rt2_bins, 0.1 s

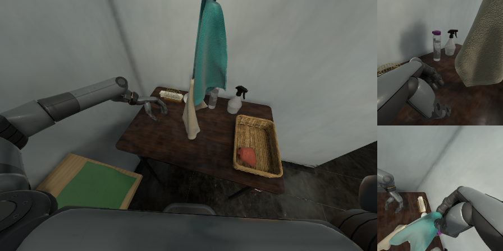R 524 -31 1318, 0 -1 -100, 86 51 0, 0, tips 17 42 122, 24 57 124, 6 58 123, -13 53 121. L 561 175 863, -38 -48 -79, -78 63 0, 43, tips 17 -17 123, 26 -76 124, 6 -77 124, -15 -77 121. Base. Head 3 53. Camera 125 4 1357, 60 3 -80, 5 -100 0

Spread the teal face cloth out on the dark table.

0 128 128 128 127 128 141 255 128 128 128 128 128 128 128 128 128 128 128 128 129 124 129 125 132 128 139 128 128 128 128 128 128 128 128 128 128 128 128 128 128 128 128 128
